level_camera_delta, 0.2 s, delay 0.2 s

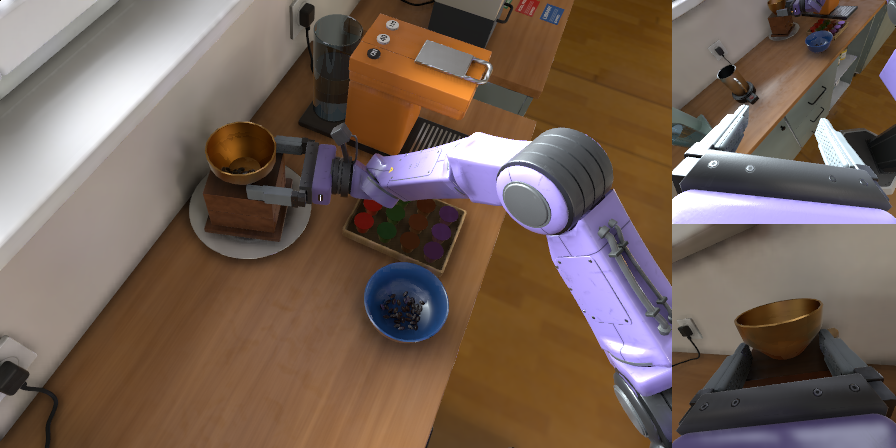R -90 666 512, -99 2 11, 11 1 99, 94. L 204 520 -273, -38 55 74, 90 39 17, 94. Camera 1689, 5 85 52, 100 -6 0

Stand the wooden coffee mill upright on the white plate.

R519495497500500500500 L500500499500500500500
